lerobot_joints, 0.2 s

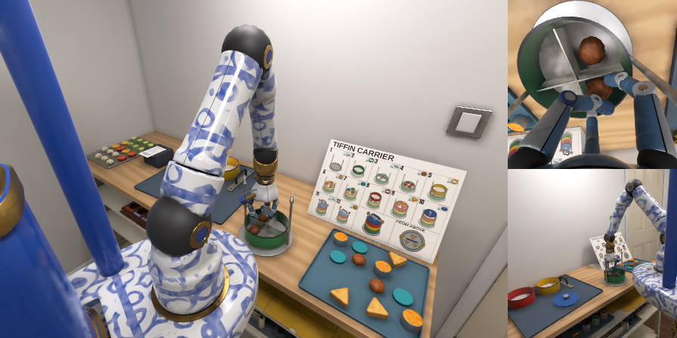R joints -17 34 10 123 -14 24 -24, 401 158 66, 0 -1 -100, 47 88 -1, 37, tips 0 23 116, 23 14 147, -25 14 147. Torso joints 580. Base. Camera -55 -352 648, 54 68 -50, 78 -63 0
{"j1.pos": -16.6, "j2.pos": 33.9, "j3.pos": 9.7, "j4.pos": 123.4, "j5.pos": -14.1, "j6.pos": 24.1, "j7.pos": -24.4, "grip.pos": 26, "thumb_x.pos": 0.0, "thumb_y.pos": 23.4, "thumb_z.pos": 116.1, "index_x.pos": 23.3, "index_y.pos": 14.1, "index_z.pos": 146.8, "middle_x.pos": -24.9, "middle_y.pos": 13.6, "middle_z.pos": 147.0, "t1.pos": 579.8, "forward.pos": 0.0, "left.pos": 0.0, "turn_left.pos": 0.0}

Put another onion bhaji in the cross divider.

{"j1.pos": -17.3, "j2.pos": 35.5, "j3.pos": 8.9, "j4.pos": 123.3, "j5.pos": -14.6, "j6.pos": 22.3, "j7.pos": -23.9, "grip.pos": 15, "thumb_x.pos": 0.0, "thumb_y.pos": 23.5, "thumb_z.pos": 116.0, "index_x.pos": 15.0, "index_y.pos": 12.3, "index_z.pos": 144.4, "middle_x.pos": -16.4, "middle_y.pos": 12.7, "middle_z.pos": 144.4, "t1.pos": 579.9, "forward.pos": 0.0, "left.pos": 0.0, "turn_left.pos": 0.0}
